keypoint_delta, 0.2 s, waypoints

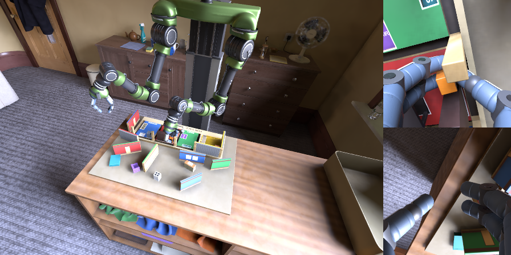R -443 648 808, 0 100 0, 95 0 31, 30, tips 0 -24 146, 12 23 146, -12 23 147. L -56 771 722, 4 100 7, -57 8 -81, 6, tips 0 14 145, 12 -7 146, -12 -12 146. Base. Camera 825, 6 68 73, 100 -8 0

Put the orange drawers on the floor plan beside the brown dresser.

R499500501506500500497499498t500501500i500500500m500500500 L500494500505500507498500497t500493497i500501500m500513495 B500501500
